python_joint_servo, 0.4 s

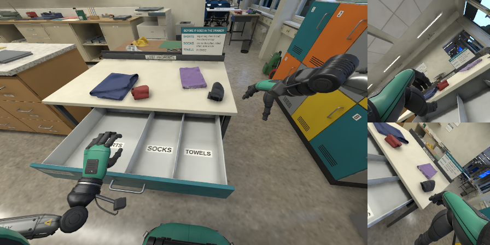R joints 96 69 -83 114 68 -55 27, 565 -222 926, 13 -1 -99, 91 39 11, 96, tips 15 -12 123, 21 106 124, 4 106 125, -12 107 122, -28 105 102. L joints 3 91 -56 140 -72 -80 127, 400 280 851, 85 6 -52, -52 -3 -85, 40, tips 15 -19 125, 20 -74 125, 4 -74 125, -12 -75 122, -27 -77 110. Torso joints 187. Base. Head 6 36. Camera 172 9 1232, 68 8 -73, 10 -100 -2
right.servo_j([1.677, 1.208, -1.441, 1.993, 1.181, -0.952, 0.473])
right.gripper.move(0.096)
right.move_thumb(0.015, -0.012, 0.123)
right.move_index(0.021, 0.106, 0.124)
right.move_middle(0.004, 0.106, 0.125)
right.move_ring(-0.012, 0.107, 0.122)
right.move_little(-0.028, 0.105, 0.102)
left.servo_j([0.049, 1.580, -0.977, 2.451, -1.254, -1.402, 2.223])
left.gripper.move(0.040)
left.move_thumb(0.015, -0.019, 0.125)
left.move_index(0.020, -0.074, 0.125)
left.move_middle(0.004, -0.074, 0.125)
left.move_ring(-0.012, -0.075, 0.122)
left.move_little(-0.027, -0.077, 0.110)
torso.move(0.187)
base.move(0.000, 0.000, 0.000)
head.move(0.099, 0.620)

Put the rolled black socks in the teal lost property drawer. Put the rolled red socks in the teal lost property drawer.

right.servo_j([1.670, 1.136, -1.429, 1.823, 1.368, -0.910, 0.124])
right.move_middle(0.004, 0.105, 0.125)
left.servo_j([0.226, 1.510, -0.800, 2.434, -0.793, -1.151, 2.002])
left.move_little(-0.027, -0.076, 0.109)
head.move(0.097, 0.621)
